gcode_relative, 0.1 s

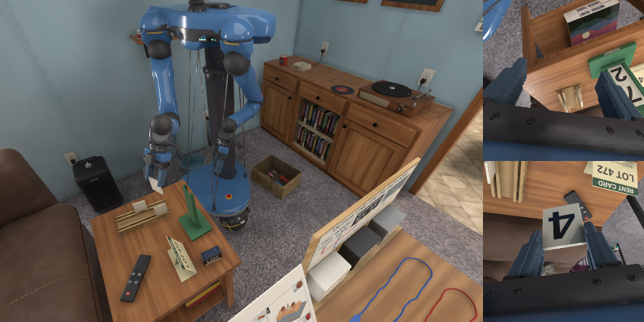R 584 107 319, 43 -4 -90, 8 100 0, 55. L 258 188 160, 41 -11 -90, 79 54 29, 94. Base. Camera 1008 686 959, -69 -33 -65, -44 90 0

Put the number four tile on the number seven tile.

T1 G91 G1 X-10.2 Y16.2 Z3.0 A-0.1 B-0.1 C-4.0 S41.8
